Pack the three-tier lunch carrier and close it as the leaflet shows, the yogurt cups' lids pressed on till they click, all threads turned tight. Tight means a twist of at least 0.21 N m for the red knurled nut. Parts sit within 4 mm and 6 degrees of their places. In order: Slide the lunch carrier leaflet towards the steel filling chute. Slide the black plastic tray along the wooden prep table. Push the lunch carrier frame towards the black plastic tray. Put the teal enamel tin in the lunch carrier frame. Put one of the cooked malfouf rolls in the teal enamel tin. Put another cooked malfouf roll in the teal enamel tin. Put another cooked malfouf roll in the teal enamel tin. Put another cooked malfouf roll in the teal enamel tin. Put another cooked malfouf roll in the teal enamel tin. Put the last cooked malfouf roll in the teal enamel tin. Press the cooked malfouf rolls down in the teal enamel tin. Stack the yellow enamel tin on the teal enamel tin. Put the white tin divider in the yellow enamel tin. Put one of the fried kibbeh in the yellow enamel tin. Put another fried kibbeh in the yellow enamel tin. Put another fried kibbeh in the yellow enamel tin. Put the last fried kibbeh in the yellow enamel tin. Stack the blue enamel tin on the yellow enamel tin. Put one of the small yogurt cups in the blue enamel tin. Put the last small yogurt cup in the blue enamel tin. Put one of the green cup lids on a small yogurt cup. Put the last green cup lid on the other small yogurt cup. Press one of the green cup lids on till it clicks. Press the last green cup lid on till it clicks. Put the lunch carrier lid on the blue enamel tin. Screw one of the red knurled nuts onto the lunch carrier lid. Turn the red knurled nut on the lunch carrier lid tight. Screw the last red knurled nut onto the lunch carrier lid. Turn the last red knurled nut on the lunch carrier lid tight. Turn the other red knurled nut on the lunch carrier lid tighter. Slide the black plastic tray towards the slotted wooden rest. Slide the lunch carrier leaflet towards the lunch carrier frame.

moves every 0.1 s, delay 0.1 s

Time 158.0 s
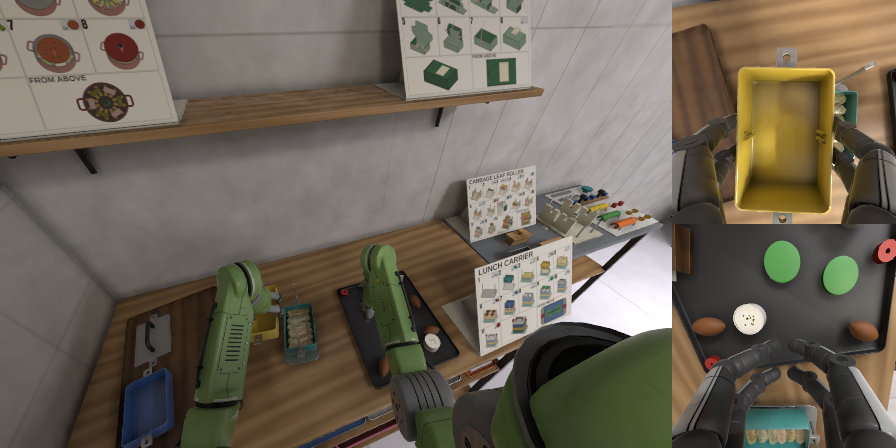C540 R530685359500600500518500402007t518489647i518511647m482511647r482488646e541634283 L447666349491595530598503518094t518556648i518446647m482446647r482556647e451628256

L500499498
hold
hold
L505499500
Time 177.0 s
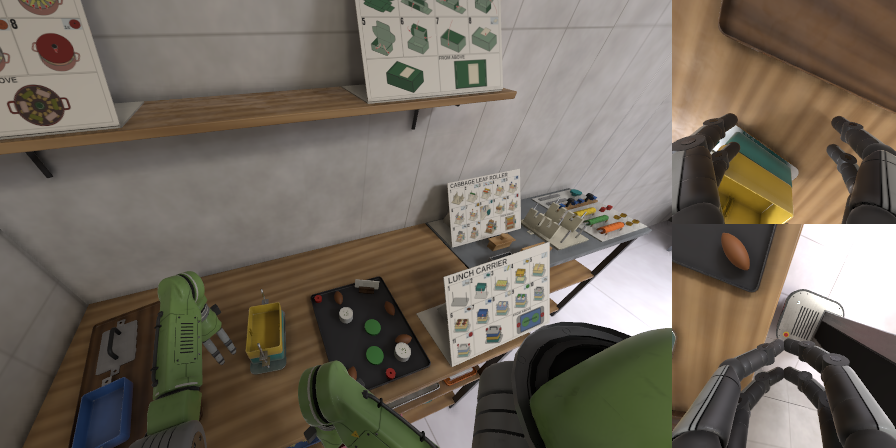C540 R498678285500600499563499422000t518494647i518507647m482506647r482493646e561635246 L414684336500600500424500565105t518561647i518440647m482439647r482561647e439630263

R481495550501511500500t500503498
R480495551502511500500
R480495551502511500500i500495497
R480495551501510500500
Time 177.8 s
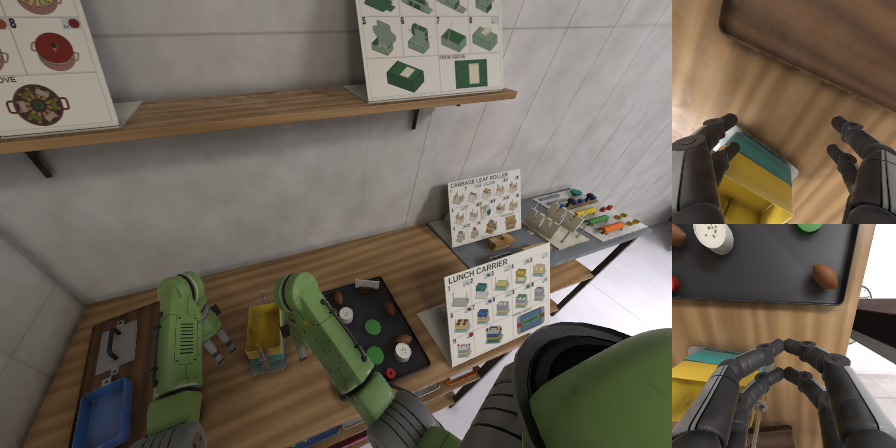C540 R481675330500600499535499406000t518494646i518507647m482506646r482493646e530633274 L414684336500600500424500565105t518561647i518440647m482439647r482561647e439630262

R482495546501510500500
R484495541502508501500
R488497529502506501500
R493498517502504501500
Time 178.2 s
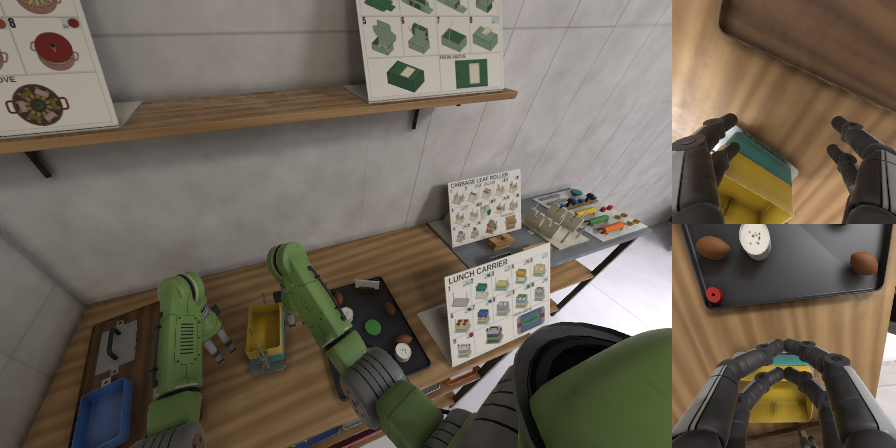C540 R474673350501600499521499402000t518494646i518507647m482506646r482493646e519628290 L415684335500600500424500565105t518561647i518440647m482439647r482561647e439630262

R497498506i500496498
R499498500
Rt500502498
R500500499500500500500m500497498r500503498
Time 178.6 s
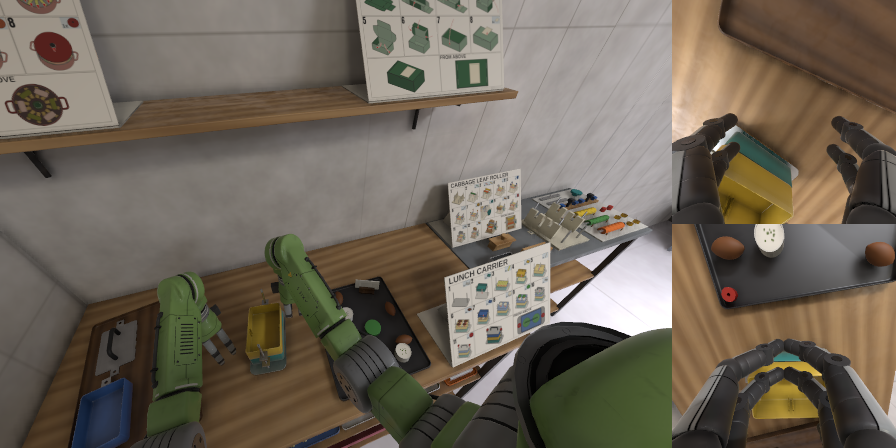C540 R472673355500600500518500402000t518494646i518507646m482506646r482493646e517627294 L415684335500600500424500565105t518561647i518440647m482439647r482561647e439630262

Rt500502499
hold
hold
B500508499
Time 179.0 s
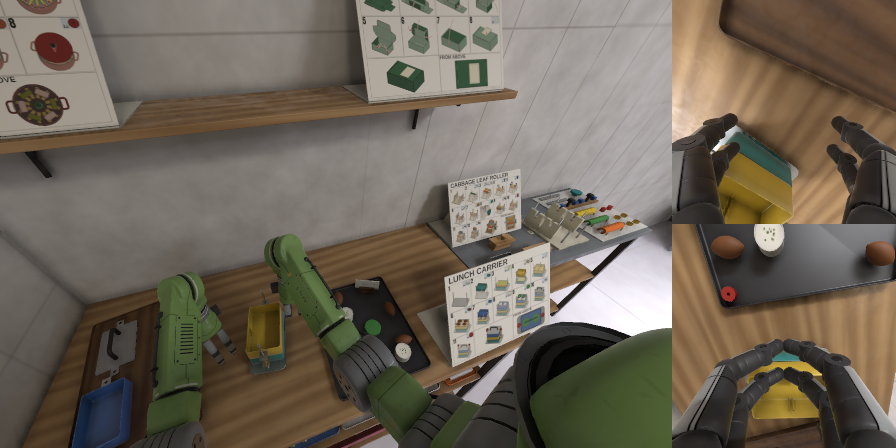C540 R472673355500600500518500402000t518493646i518506646m482506646r482493645e517627294 L415684335500600500424500565105t518561647i518440647m482439647r482561647e439630262

B501521499
B501535499
B502543499
B502545499
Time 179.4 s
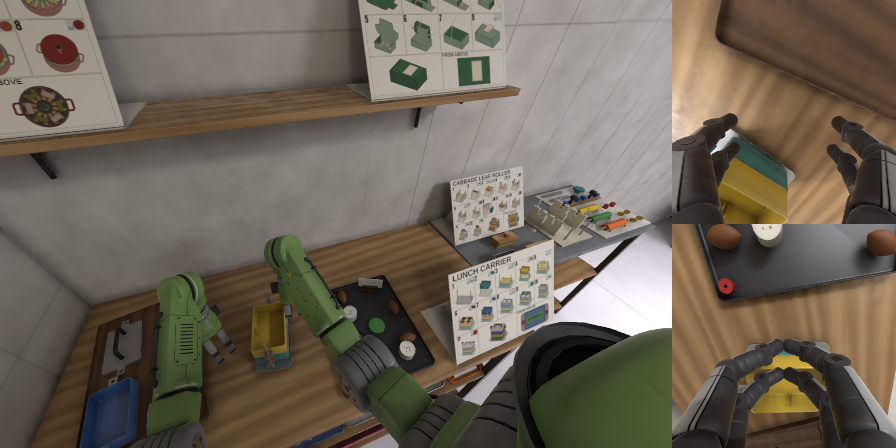C540 R470673354499600500518500402000t518493646i518506646m482506646r482493645e513627293 L413684335499600500424499565105t518561647i518440647m482439647r482561647e435630261

B502540499
B501530499
R508499501 B500515499
hold
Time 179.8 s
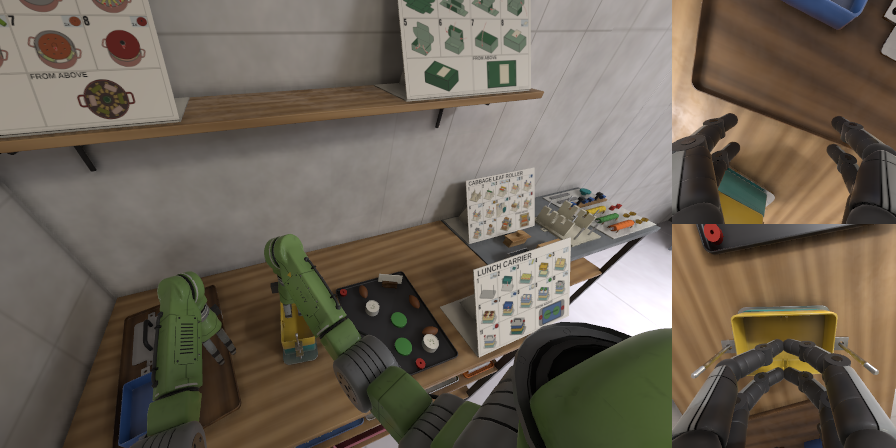C540 R474673355501600500518500402000t518493646i518506646m482506646r482493645e521627295 L416685336501600500424501565105t518561647i518440647m482439647r482561647e443630263

hold
hold
hold
hold
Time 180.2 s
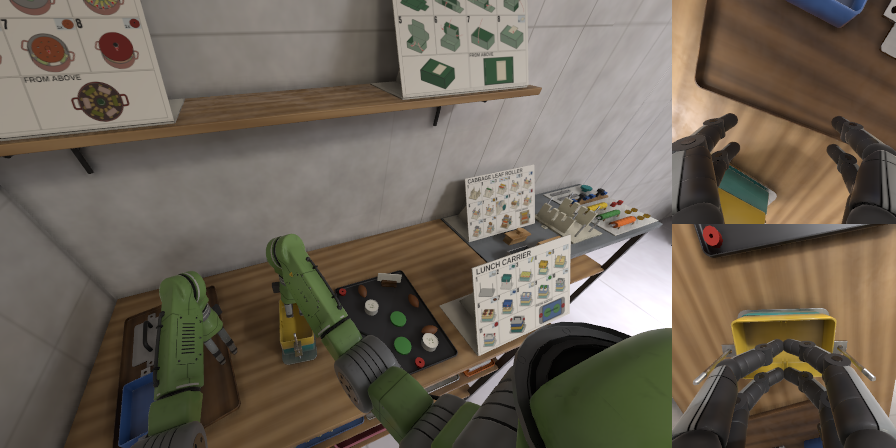C540 R472673355499600500518500402000t518493646i518506646m482506646r482493645e515627294 L414684335499600500424500565105t518561647i518440647m482439647r482561647e437630262

hold
hold
hold
hold
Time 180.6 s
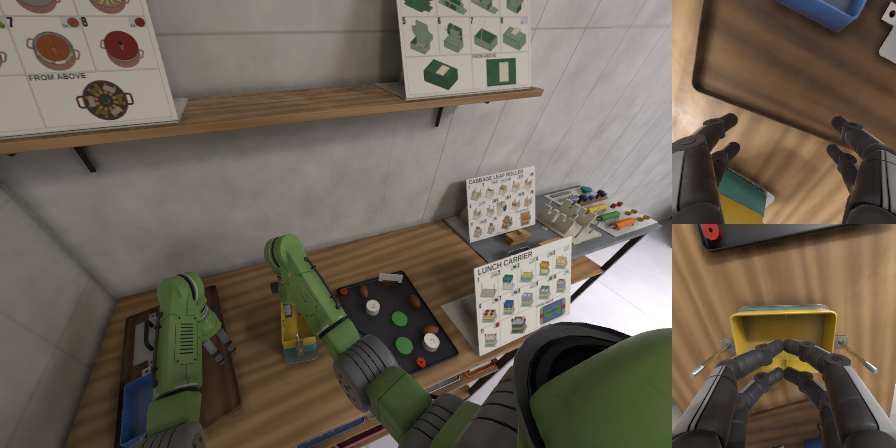C540 R472673355500600500518500402000t518493646i518506646m482506646r482493645e518627294 L415684336500600500424500565105t518561647i518440647m482439647r482561647e440630262

hold
hold
hold
hold
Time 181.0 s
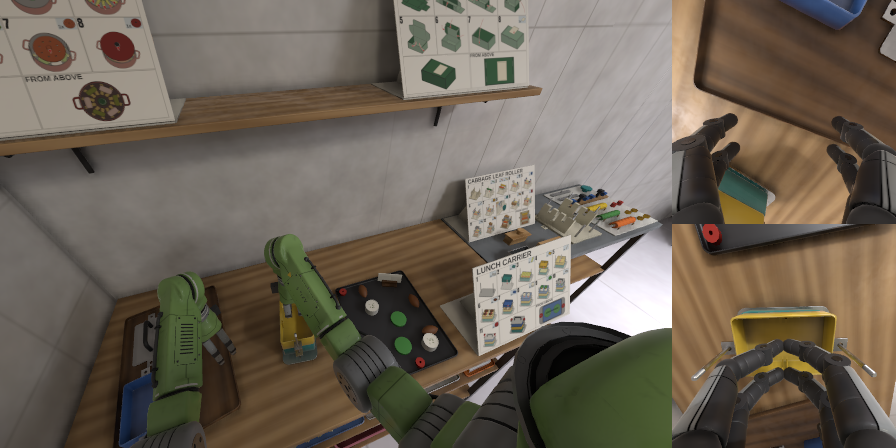C540 R472673355500600500518500402000t518493646i518506646m482506646r482493645e516627294 L414684335500600500424500565105t518561647i518440647m482439647r482561647e438630262

hold
L500499499
R505499502t500500499i500499499m500499499r500501499 L495499500
R511499507500501500500t500493500i500507500m500506500r500495500 L488499501
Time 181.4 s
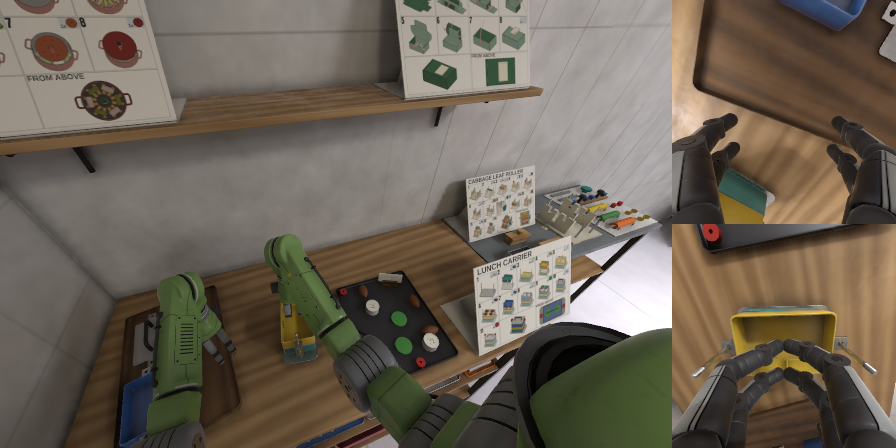C540 R472673355500600500518500402000t518493646i518506646m482506646r482493645e517627294 L415684335500600500424500565105t518561647i518440647m482439647r482561647e439630262

R519499514500503500500t500485500i500515501m500513501r500488501 L476499503
R526500521500505500500t500485501i500516501m500514501r500487501 L465499505
R532500526500506500500t500491501i500511501 L460499506
R536501529500506500500 L461499505
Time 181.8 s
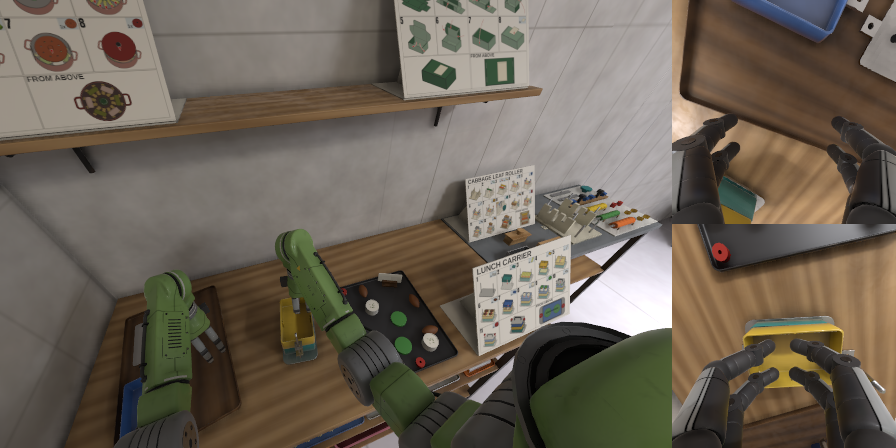C540 R479673361500600500514500401021t518481646i518517647m482516646r482484646e519626297 L404684337500600500424500565105t518561647i518440647m482439647r482561647e434628266

R538503530501506500500i500501500 L471498503
R539507530501506500500t500501500i500499500 L483498502
R539511529500506500500 L493498500
R538514528500506500500r500501500
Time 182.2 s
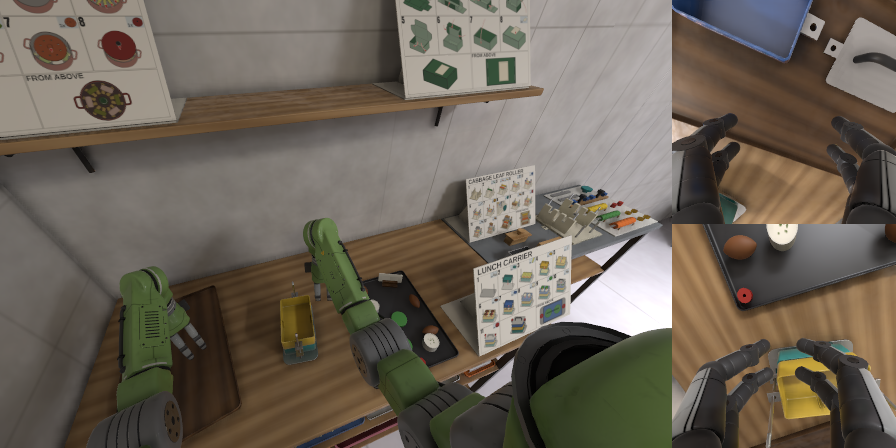C540 R495675374500600500505500400028t518478647i518522647m482521647r482479646e525625303 L391684339501600500424501565105t518561647i518440647m482439647r482561647e427624270

R536517528501506500500t500501500
R535518528501506500500
R532516525501506500500t500501500i500499500m500499500
R527513521502505500500t500501500
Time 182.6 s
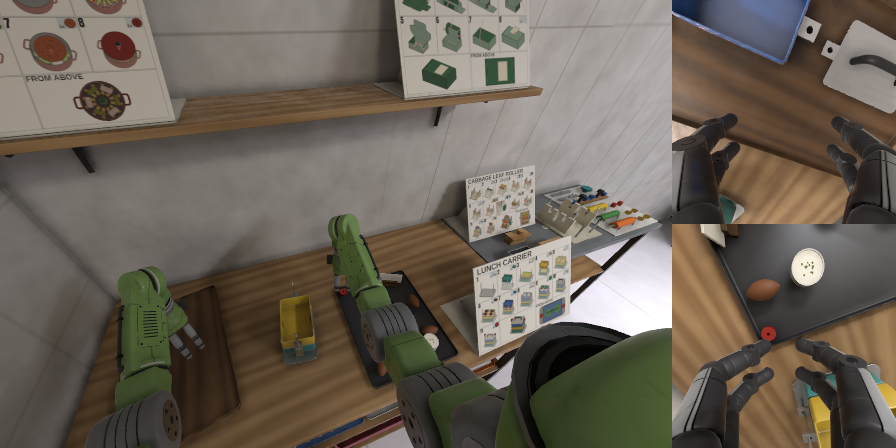C540 R511682387500600499496499400026t518479647i518521647m482521647r482480646e530622312 L390684339500600500424500565105t518561647i518440647m482439647r482561647e427624271

R519509514502503499500
R511504508501502499500
R505501503501501500500
hold
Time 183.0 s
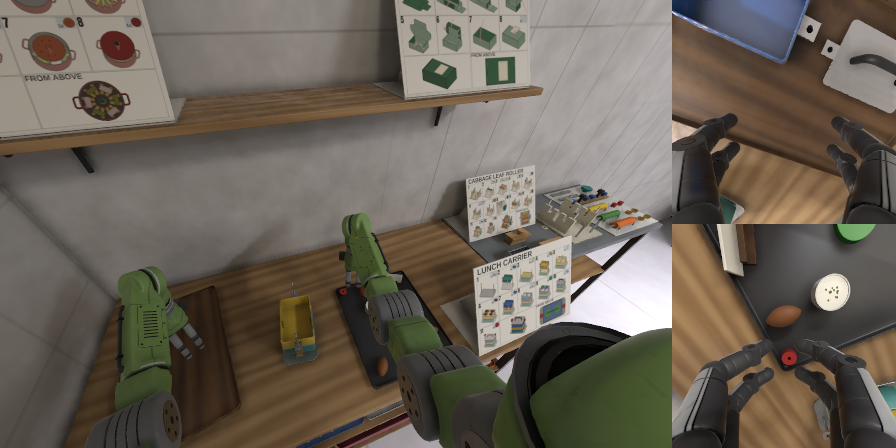C540 R520687394500600499490499400024t518480647i518520647m482520647r482480646e534619318 L390684339500600500424500565105t518561647i518440647m482439647r482561647e427624270

hold
hold
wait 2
R500499498
R499499498
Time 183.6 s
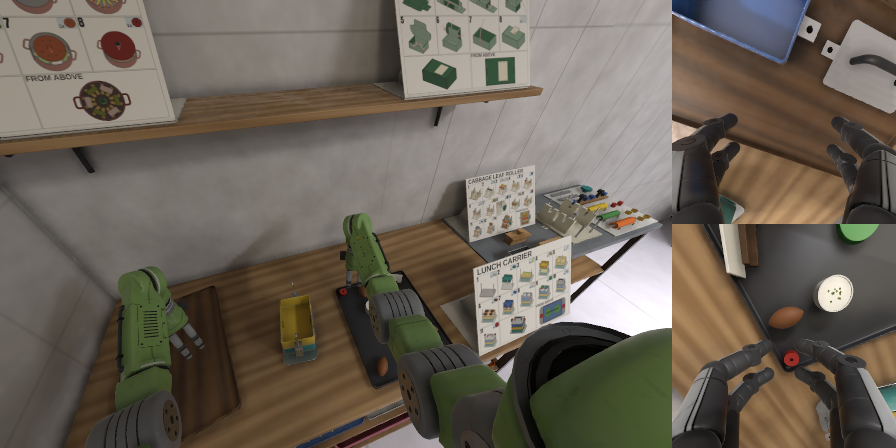C540 R520687394500600500490500401024t518480647i518520647m482520647r482480646e534620318 L391684339500600500424500565105t518561647i518440647m482439647r482561647e427624270

hold
hold
hold
B500497500
